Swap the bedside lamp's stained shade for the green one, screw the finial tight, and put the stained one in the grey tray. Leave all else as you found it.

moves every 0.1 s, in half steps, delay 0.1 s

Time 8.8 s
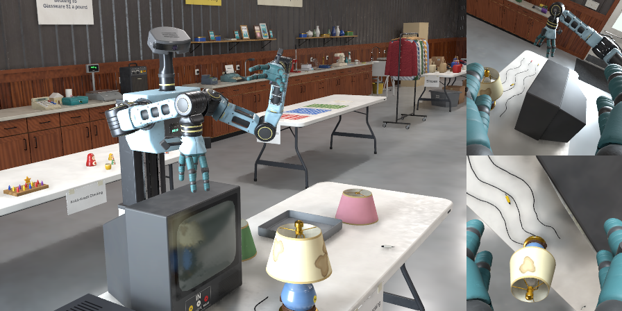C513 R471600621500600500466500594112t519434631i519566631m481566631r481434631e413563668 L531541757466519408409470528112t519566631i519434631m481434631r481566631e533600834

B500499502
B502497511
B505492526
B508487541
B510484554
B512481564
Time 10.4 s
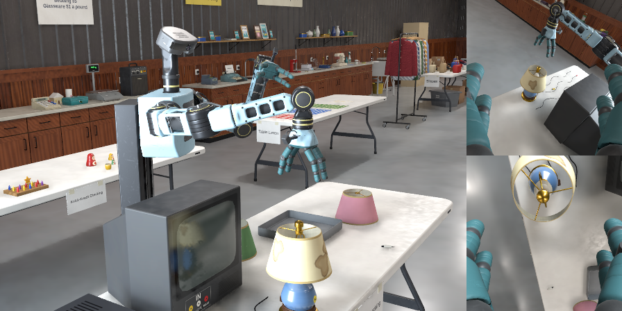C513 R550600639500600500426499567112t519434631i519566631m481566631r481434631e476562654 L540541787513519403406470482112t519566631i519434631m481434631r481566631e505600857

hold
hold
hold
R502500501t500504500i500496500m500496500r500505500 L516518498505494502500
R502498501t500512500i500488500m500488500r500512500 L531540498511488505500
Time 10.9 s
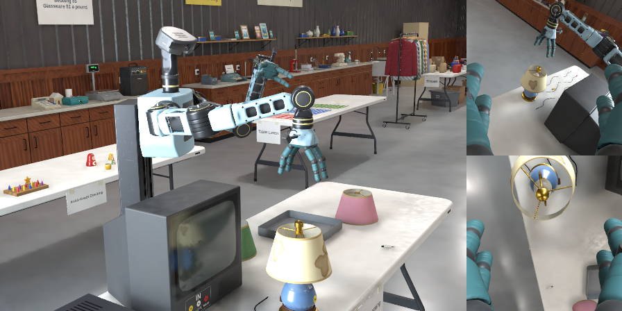C513 R550600639500600500425500567112t519434631i519566631m481566631r481434631e477562654 L539541788513519403406470482112t519566631i519434631m481434631r481566631e505600857

Rt500512500 L552572497518478508500
R499498502t500511500i500489500m500489500r500511500 L567596497526472511500
Rt500511500i500490500m500490500r500511500 L579614495532466512500
Rt500511500i500489500m500489500r500511500 L586624494534464513500
Rt500511500i500489500m500489500r500511500 L588628493536462513500e491510505
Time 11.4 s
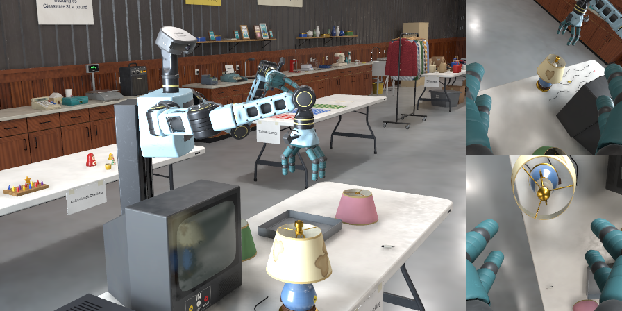C513 R550600639500600500425500567086t519450631i519552632m481552632r481449631e477562655 L550555787525532409412468465112t519566631i519434631m481434631r481566631e502602860

Rt500511500i500489500m500489500r500511500 L588628493536460513500e498508495
Rt500504500i500490500m500491500r500509500 L588628493536460513500
Rt500504500i500496500m500496500r500504500 L588628493536460513500
Rt500500499i500500499m500500499r500500499 L588630493536460513500
Rt500509499i500490499m500489499r500511499 L588628493536460513500
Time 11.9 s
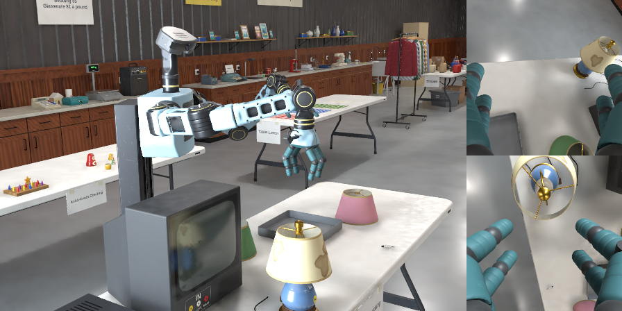C513 R551600639500600500425500567059t519462631i519538632m481538632r481462632e477562655 L569582785542555428428472437112t519566631i519434631m481434631r481566631e502603859

Rt500501500i500498500m500498500r500502500 L588628493536460513500
R497502503t500509499i500486498m500486498r500514498 L589628491536460513500e531498439
R497526503t500497500i500502500m500503500r500497500 L589628491536460513500e534496428
R497556501i500503500m500503500 L589626491535460511500e534494417
R497592501 L584620493533462510500
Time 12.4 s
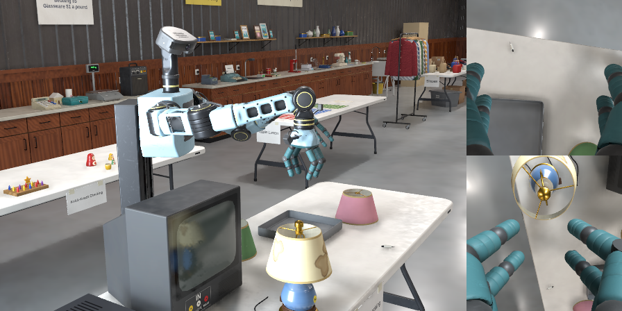C513 R551601639500600500426500567044t519469630i519529630m481529630r481471630e477563654 L588608784550575456450483415112t519566631i519434631m481434631r481566631e507602850

R497612503 L573608493531466509500
R495606502 L557582494525474507500
R494584504 L538556497518482504500
R496550505 L520530500
R496524505 L507512503504494500500
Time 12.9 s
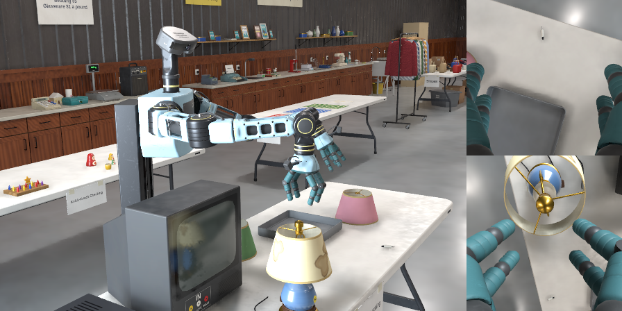C513 R551621639499600500425499567054t519464631i519535631m481535631r481465631e475570652 L603629782550584482470498405112t519566631i519434631m481434631r481566631e513599835

hold
L498500504
hold
hold
hold
hold
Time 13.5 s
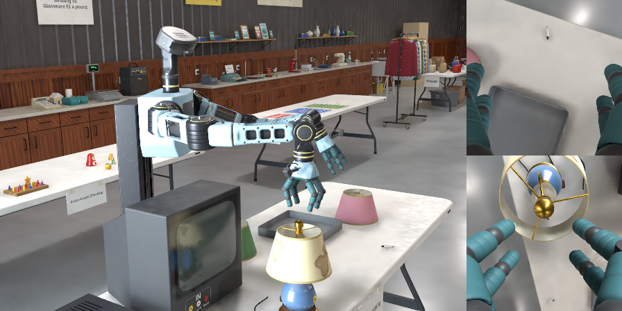C513 R550624639500600500425499567054t519464631i519535631m481535631r481465631e474571652 L604631782551585485472500404112t519566631i519434631m481434631r481566631e513599833

R498496505 L496496505
hold
hold
hold
R500502500500526500500t500505500i500495500m500495500r500505500
R504506495500556500500
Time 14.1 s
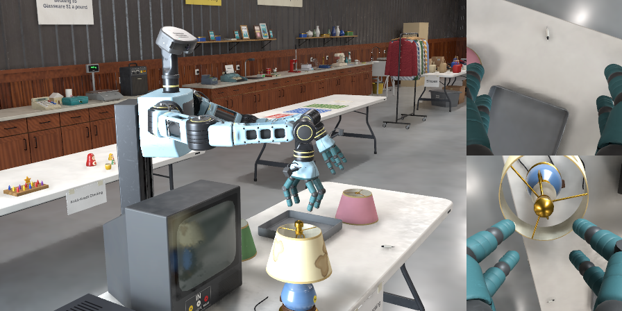C513 R551624639500600500426500567054t519464631i519535631m481535631r481465631e475571652 L604631783551585485472500404112t519566631i519434631m481434631r481566631e513599833

R507514490500590500500t500505500i500495500m500495500r500505500
R506522485500614500500t500503499i500494499m500494499r500506499
R502530481500630500500t500513497i500480495m500480495r500520495
R497534481499636502500t500506500i500491499m500491499r500509499
R495536481499640502500t500498501i500503501m500503501r500497501
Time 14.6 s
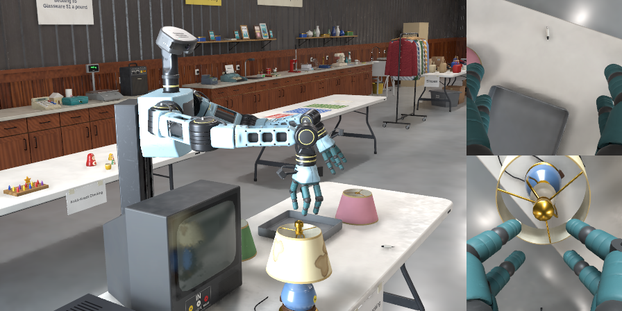C513 R552627637500600501467499594042t519471630i519529631m481529631r481471631e477573654 L604631783551585485472500404112t519566631i519434631m481434631r481566631e513599833

R491538481497640501500
R488536484498640499500
R484532486498636499500
R482524490498618499500m500502500
R485516494500594500500i500501500
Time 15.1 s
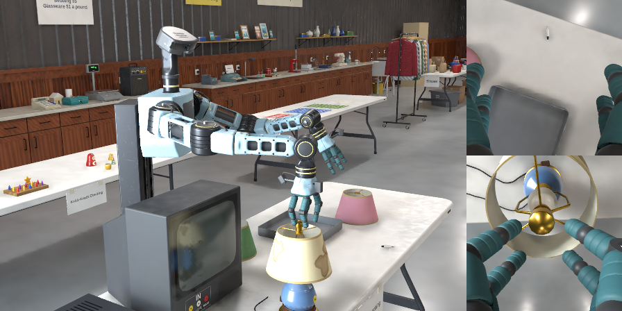C513 R551634633499600500559500580040t519471631i519528631m481528631r481472631e477576654 L604631783551585485472500404112t519566631i519434631m481434631r481566631e513599833

R490508498500560500500
hold
R495500502
hold
hold
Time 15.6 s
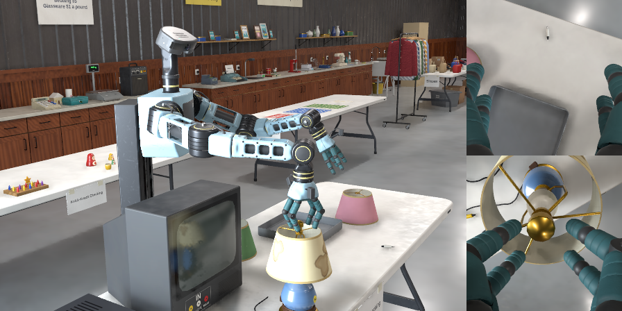C513 R549637631500600500592500540042t519471631i519529631m481529631r481471631e476577653 L604631783551585485472500404112t519566631i519434631m481434631r481566631e513599833

hold
hold
Rt500505500i500495500m500495500r500505500
R497498501t500510500i500489500m500489500r500511500
Rt500512500i500488500m500488500r500512500
Rt500501500i500498500m500498500r500502500
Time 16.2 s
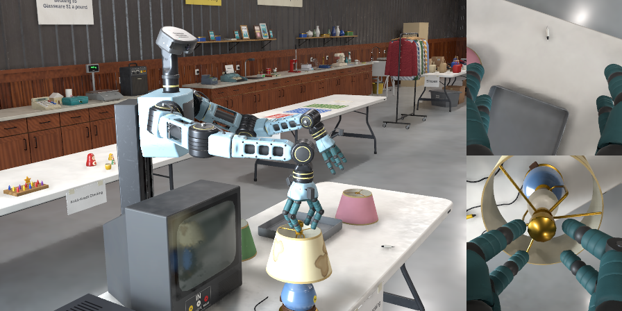C513 R549638631500600500592500540029t519477631i519523631m481523631r481477631e475577653 L604631783551585485472500404112t519566631i519434631m481434631r481566631e513599833

R497496503t500505498i500492497m500492497r500508497
Rt500510496i500485494m500485494r500515494
Rt500515494i500478490m500478490r500522490
Rm500484493r500516493
Rt500516494i500478490m500489495r500511495
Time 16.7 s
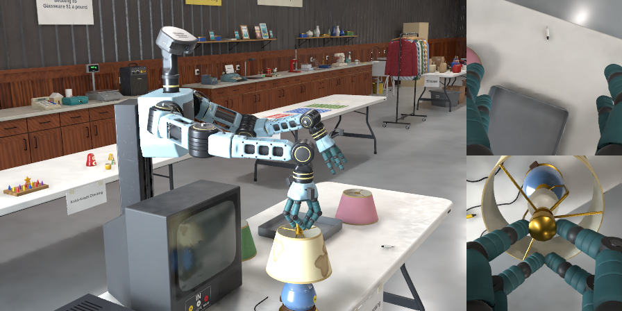C513 R549638631500600500592500540021t519480630i519517630m481506626r481494626e475577653 L604631782551585485472500404112t519566631i519434631m481434631r481566631e513599833

Rt500514496i500481493m500494498r500506498
Rt500509498i500489496m500501501r500499501
Rt500507499i500491498m500503502r500497502
hold
Ri500490497
R501498507500474500500
R508498512500426500500
R512498516500382500500
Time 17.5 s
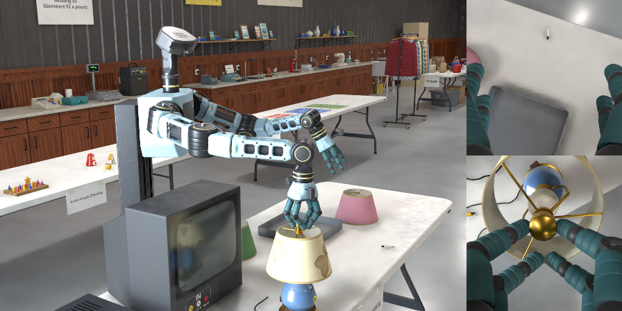C513 R549637631500600500589500546022t519480631i519518631m481509628r481492628e476577653 L604631783551585485472500404112t519566631i519434631m481434631r481566631e513599833

R513498521501356498500t500509497i500487496m500498499r500502499
R508498526501344498500t500511496i500485494m500495498r500505498
R505498528501342498500t500512496i500483493m500493497r500507497
R499498528498340499500t500514495i500480492m500492496r500508496
R494496528498340499500t500515494i500478490m500491495r500509495
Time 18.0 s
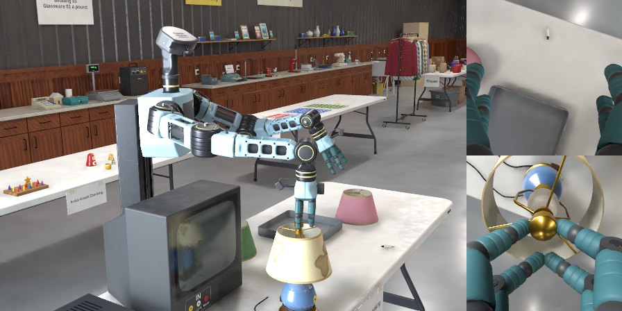C513 R552637635500600501509499600021t519481631i519518631m481507627r481494627e477577655 L604631783551585485472500404112t519566631i519434631m481434631r481566631e513599833

R489496526500340500500t500516494i500477490m500490495r500510495e490492493
R483498523500342500500
R480496520501342498500
R476496516501340498500
R474498510500340500500
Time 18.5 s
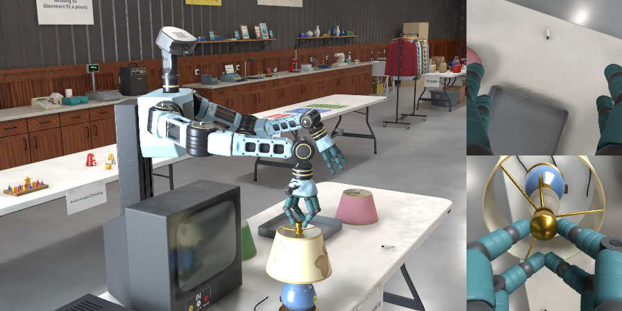C513 R549637639500600500414500552020t519481630i519518631m481506626r481494627e474576652 L604631783551585485472500404112t519566631i519434631m481434631r481566631e513599833

R473498506500340500500
R474498500500340500500
R476496494500340500500 L498500504
R479496489500340500500
R482498486500340500500
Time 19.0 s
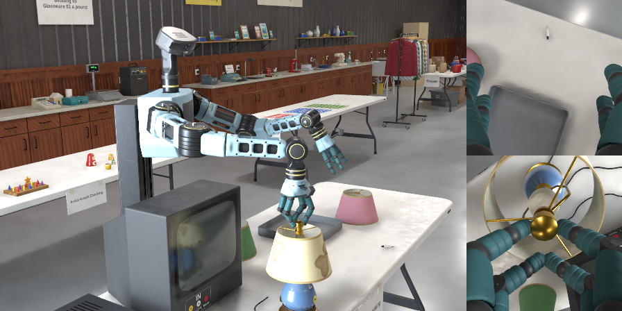C513 R544637639500600500416500446021t519482630i519518631m481506626r481494627e469576649 L604631783551585485472500404112t519566631i519434631m481434631r481566631e513599833

R487498481501340498500
R492498479503340499500
R498498479502340501500
R503498479500342500500e516496507
R509498480500342500500e521494511
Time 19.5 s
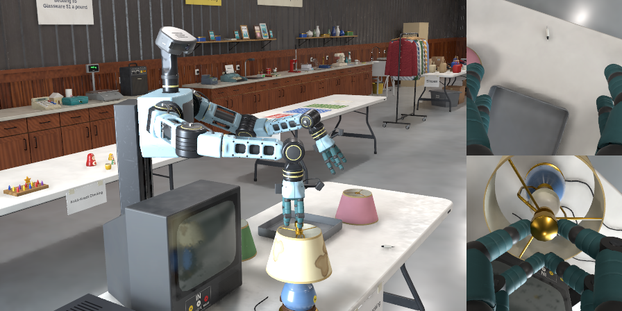C513 R542637634500600500512501401020t519482630i519518631m481506626r481494627e467576648 L604631783551585485472500404112t519566631i519434631m481434631r481566631e513599833

R512498483501340498500
R514498489501366498500t500507498i500488496m500495498r500505498
R509498495501414498500t500501500i500501500m500501500r500500499
Rt500498500i500502500m500502500r500498500
R501498503500486500500t500496500i500504500m500504500r500496500
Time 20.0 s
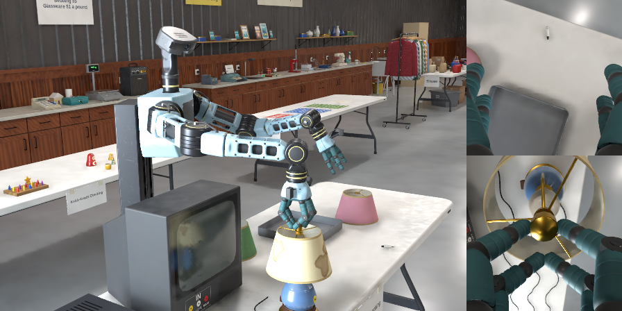C513 R544637631500600501585500448023t519481631i519520631m481507627r481494627e470575650 L604631783551585485472500404112t519566631i519434631m481434631r481566631e513599833

hold
Rt500498500m500502500
Rt500501500m500507502r500492502
Rt500501500m500509503r500490503
Rm500510503r500490503
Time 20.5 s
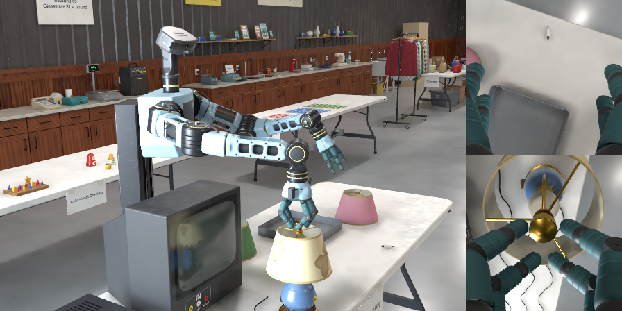C513 R545637631500600501587501451029t519478631i519523631m481512628r481488628e470575650 L604631783551585485472500404112t519566631i519434631m481434631r481566631e513599833

Rt500499500m500508502r500493502
Rr500495501
Rm500503501r500497501
hold
hold
R490496509500550500500t500498500i500502500m500503500r500497500
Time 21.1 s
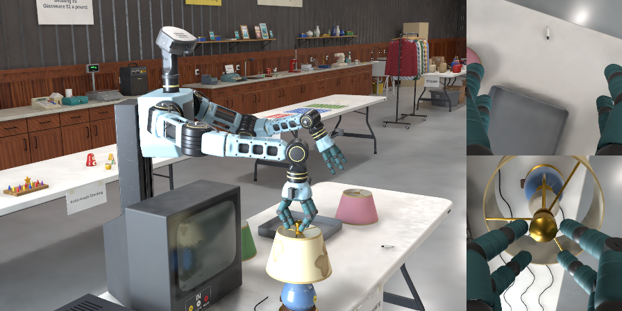C513 R545637631500600501587501451030t519477631i519523631m481522630r481478631e470575650 L604631783551585485472500404112t519566631i519434631m481434631r481566631e513599833

R485496515500600500500
R482496521500638500500m500502500r500498500
R483498523499652502500
R489498526499658502500
R494498528499660502500
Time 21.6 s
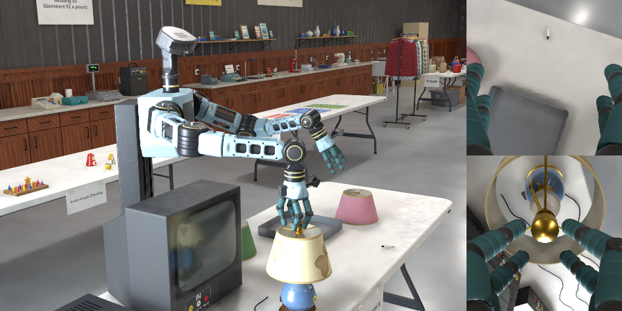C513 R543637633500600501551501414033t519475631i519525631m481524631r481476631e467575648 L604631783551585485472500404112t519566631i519434631m481434631r481566631e513599833

R501498527500660500500
R506498527500660500500
R511498525500658500500
R515498522500658500500e524500510
R520498515500660500500e531496514
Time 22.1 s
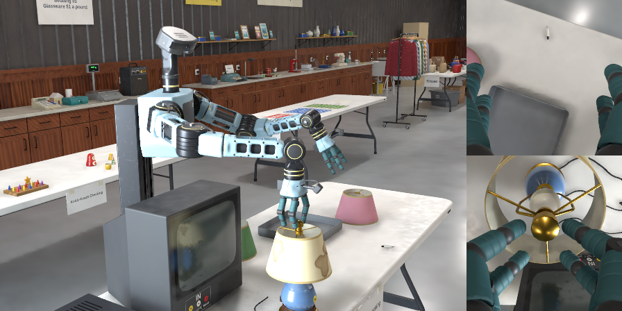C513 R543637638500600501436500423033t519475631i519525631m481524631r481476631e467576648 L604631783551585485472500404112t519566631i519434631m481434631r481566631e513599833

R522498510499660502500
R522496505499660502500
R522498501499660502500
R519498495498660499500
R518498488498660499500
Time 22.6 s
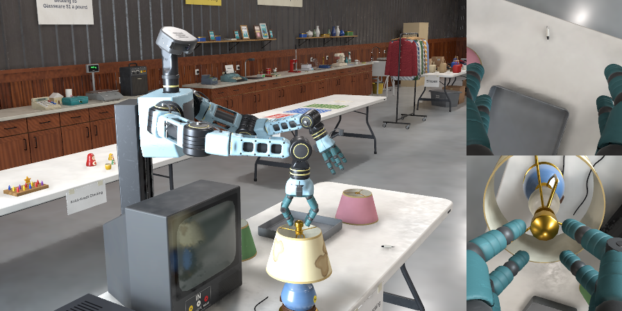C513 R548637640499600501403499524033t519475631i519525631m481524631r481476631e472576651 L604631783551585485472500404112t519566631i519434631m481434631r481566631e513599833

R514498484498658499500
R511498481500658500500
R504498480500658500500
R501498478500660500500
R494498480499660502500
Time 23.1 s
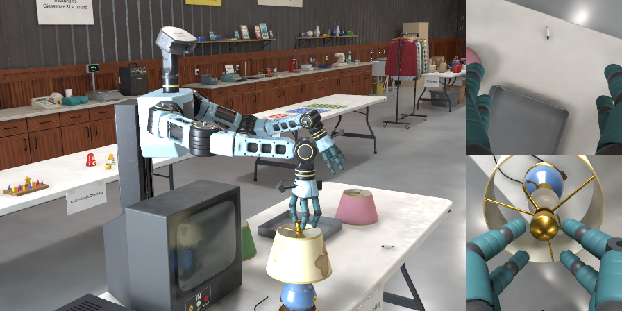C513 R551637636500600501478499598033t519475631i519525631m481524631r481476631e476576654 L604631783551585485472500404112t519566631i519434631m481434631r481566631e513599833

R489498480499660502500
R484498482499660502500
R480498485498650499500t500505500i500495500m500495500r500504500
R484498491498610499500t500509500m500491500
Rt500504500m500496500
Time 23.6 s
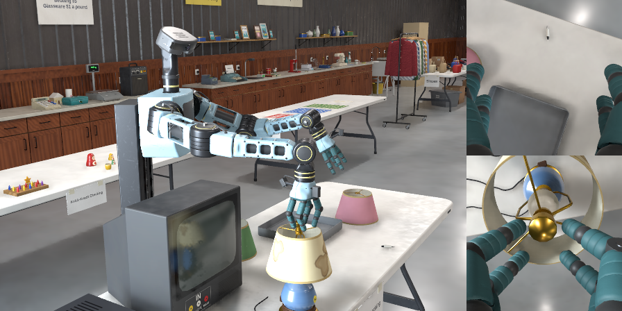C513 R550637632499600501571500570033t519475631i519525631m481524631r481476631e476577654 L604631783551585485472500404112t519566631i519434631m481434631r481566631e513599833

Rt500499500i500495500m500496500r500504500
Ri500495500m500497500r500504500
R498496504500502500500i500501500
R497496503t500501500i500499500m500500501r500500501
Rt500508498i500490497m500492497r500508497
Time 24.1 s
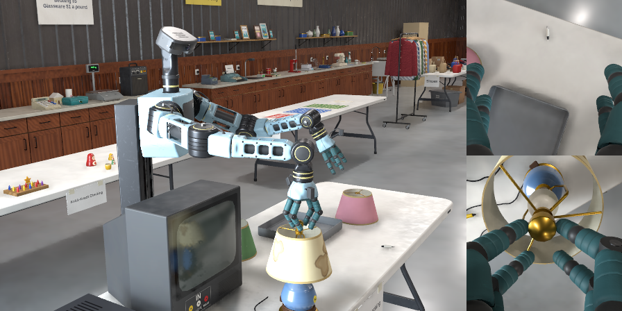C513 R549637631500600500592500540025t519478631i519519631m481516631r481482631e475577653 L604631783551585485472500404112t519566631i519434631m481434631r481566631e513599833

Rt500513496i500480492m500484493r500517493
Rt500516494i500476489m500479490r500522490
Rr500516492
Rt500516495i500475489r500511495
Rm500489495
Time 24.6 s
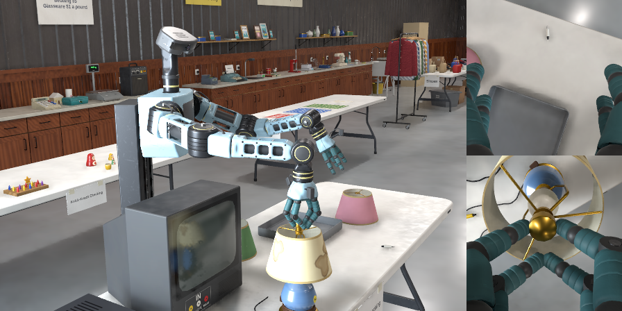C513 R549637631500600500592500540021t519481630i519517631m481505626r481494626e475577653 L604631783551585485472500404112t519566631i519434631m481434631r481566631e513599833

hold
R498498504500492500500t500516494
R503498508500450500500
R510498513500404500500
R512498518500366500500
R511498525500348500500
R506496527501342498500
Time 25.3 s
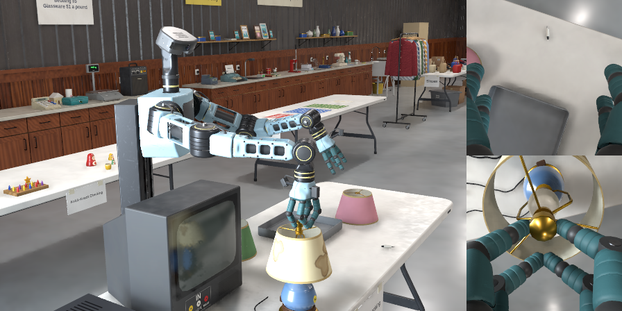C513 R550637632500600500568500573020t519481631i519517631m481505627r481494627e477577654 L604631783551585485472500404112t519566631i519434631m481434631r481566631e513599833

R502496529501342498500e504494502
R496498529501342498500
R491496526500340500500
R486498527500340500500
R481498522500340500500
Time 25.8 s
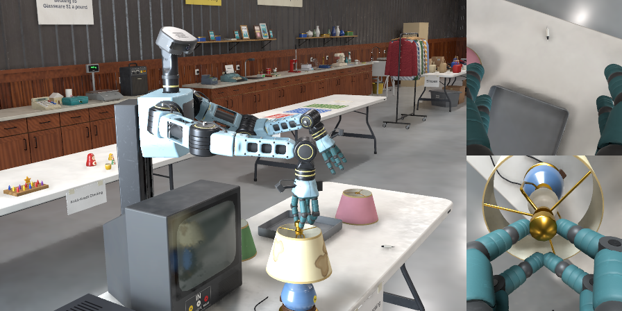C513 R551637637500600500465500594020t519481630i519517631m481505627r481494627e476576653 L604631783551585485472500404112t519566631i519434631m481434631r481566631e513599833

R477498518501340498500
R475498513501340498500
R474496508500340500500
R474496504500342500500
R475498498500342500500
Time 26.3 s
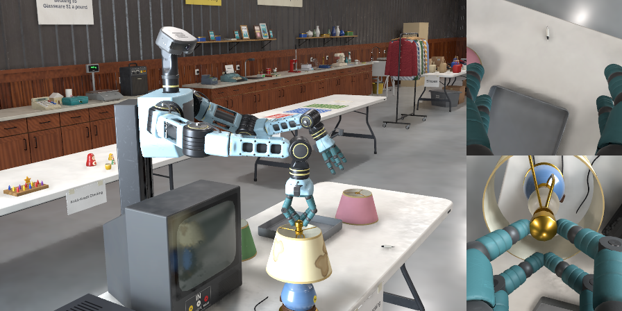C513 R548637640500600500402500520020t519481630i519518631m481505627r481494627e471576650 L604631783551585485472500404112t519566631i519434631m481434631r481566631e513599833

R477498492500340500500
R479498489500340500500
R483498484500340500500
R488498482500340500500e496494498
R494498480502340501500e503496503
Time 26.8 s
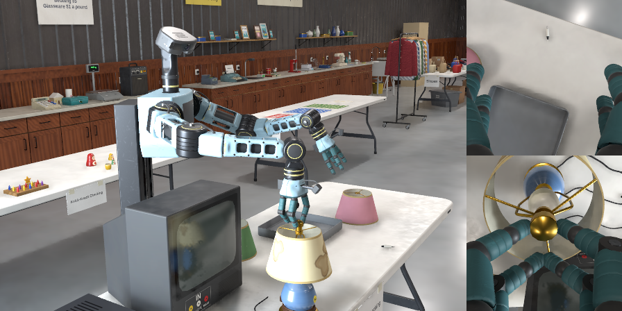C513 R543637638500600500438500421020t519481630i519518631m481505627r481494627e467576648 L604631783551585485472500404112t519566631i519434631m481434631r481566631e513599833

R498498479503340499500e511494505
R504498480501340498500
R510498482501340498500
R513498486500348500500t500511496i500480492m500492496r500508496
R510496491500390500500t500504499i500493498m500497499r500503499
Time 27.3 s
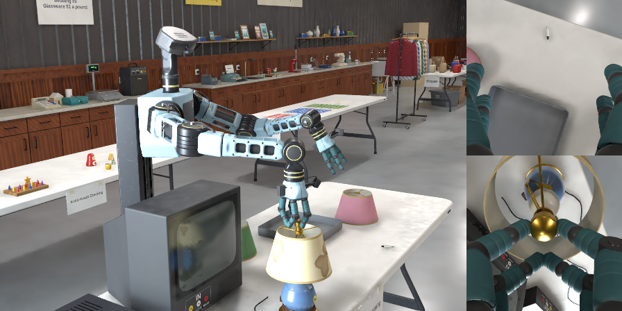C513 R543637632500600501553500416020t519481630i519518631m481505627r481494627e468575648 L604631783551585485472500404112t519566631i519434631m481434631r481566631e513599833

R505498498500438500500t500499500i500501500m500501500r500499500
Rt500497500i500503500m500503500r500497500
R498498504t500496500i500504500m500504500r500496500
hold
Rt500500499
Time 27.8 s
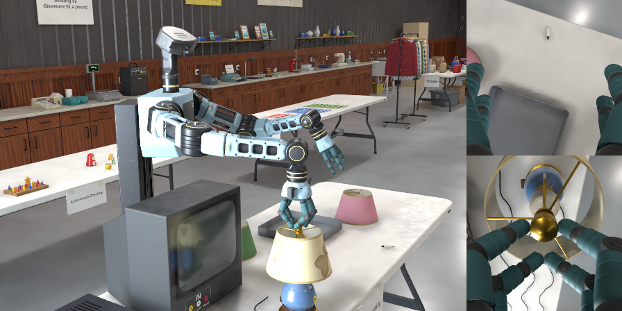C513 R545637631500600501587501451027t519478631i519521631m481508627r481491627e470575650 L604631783551585485472500404112t519566631i519434631m481434631r481566631e513599833

Rt500501500m500509502r500492502
Rm500511503r500491503
Rt500500501m500511503r500491503
Rr500493502
Rm500504501
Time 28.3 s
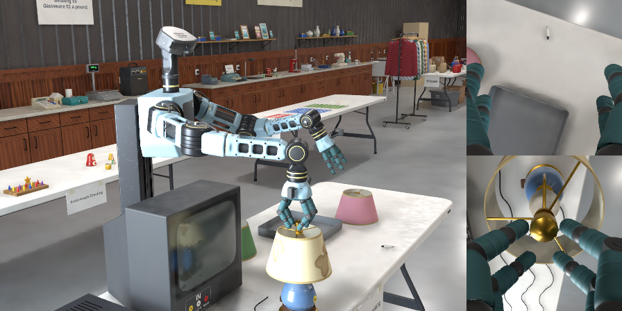C513 R545637631500600501587501450029t519478631i519523631m481518630r481482630e470575650 L604631783551585485472500404112t519566631i519434631m481434631r481566631e513599833

hold
hold
R490498507500548500500t500498500i500502500m500503501r500497501
R485498513500598500500
R483498519500638500500r500498500
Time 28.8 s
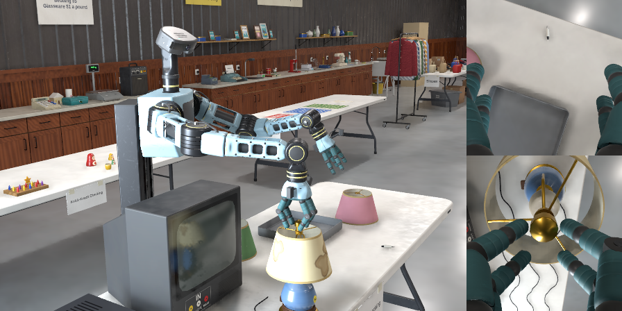C513 R544637632500600501580501440031t519477631i519524631m481523631r481477631e470575650 L604631783551585485472500404112t519566631i519434631m481434631r481566631e513599833

R485498524499652502500m500501500
R491498526499658502500
R496496529499660502500
R501498529500660500500
R506498527500660500500
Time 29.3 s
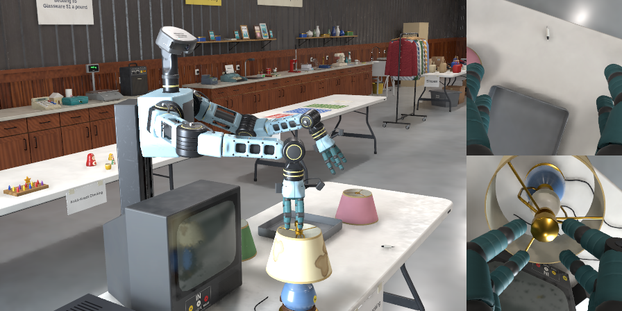C513 R543637636500600500487500401033t519476631i519525631m481524631r481476631e467576648 L604631783551585485472500404112t519566631i519434631m481434631r481566631e513599833

R509498524500660500500e516500507
R515498520500660500500e519496511
R520498515500660500500
R521498511499658502500
R522498505499658502500
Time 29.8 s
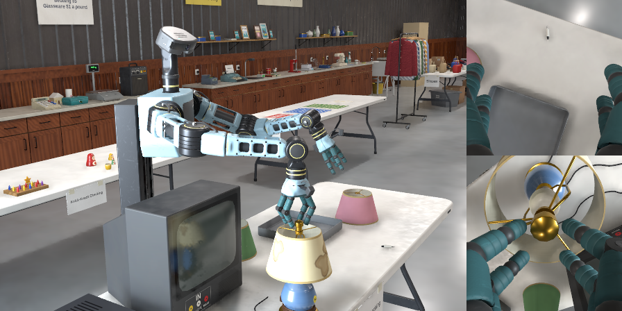C513 R546637640500600501405500469033t519476631i519525631m481524631r481476631e469575649 L604631783551585485472500404112t519566631i519434631m481434631r481566631e513599833

R522498501499660502500
R520498494498660499500
R518498488498660499500
R515498485498660499500
R510498482500660500500
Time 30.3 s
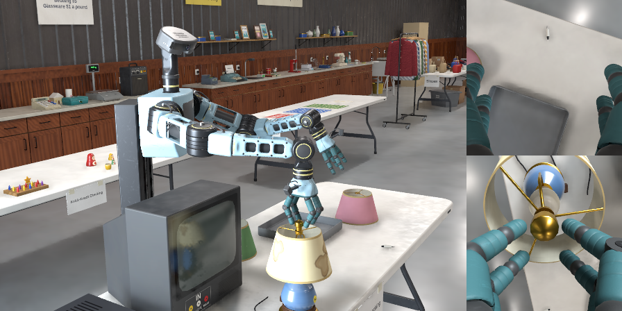C513 R550637639500600500423500563033t519476631i519525631m481524631r481476631e474576652 L604631783551585485472500404112t519566631i519434631m481434631r481566631e513599833

R504498480500658500500
R501498478500658500500
R494496478499658502500
R489496480499660502500
R484498482499660502500
